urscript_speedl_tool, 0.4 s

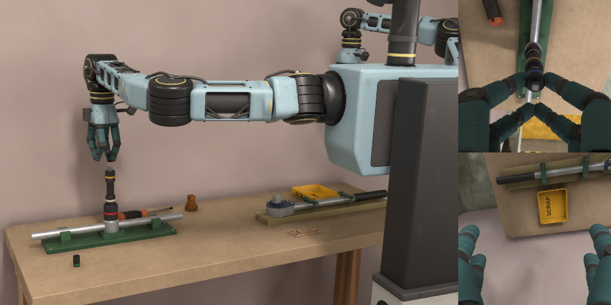R 382 203 1792, 0 100 0, -93 0 -36, 112, tips 19 -66 131, 19 66 131, -19 66 131, -19 -66 131. L -305 341 1391, 1 100 -2, 55 -2 -84, 13, tips 19 15 130, 19 -14 130, -19 -6 127, -19 5 127. Base. Camera 568, 1 23 97, 100 -3 0

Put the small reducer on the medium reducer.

speedl(in_tool([0.001, -0.001, 0.000, 0.00, 0.00, 0.00]), a=5) # right
rq_move(0) # right
set_thumb([0.000, 0.000, 0.000]) # right
set_index([0.000, 0.000, 0.000]) # right
set_middle([0.000, 0.000, 0.000]) # right
set_ring([0.000, 0.000, 0.000]) # right
speedl(in_tool([-0.001, 0.000, 0.004, 0.00, 0.00, 0.00]), a=5) # left
rq_move(255) # left
set_thumb([0.000, 0.000, 0.000]) # left
set_index([0.000, 0.000, 0.000]) # left
set_middle([0.000, 0.000, 0.000]) # left
set_ring([0.000, 0.000, 0.000]) # left
set_base([0.000, 0.000, 0.000])
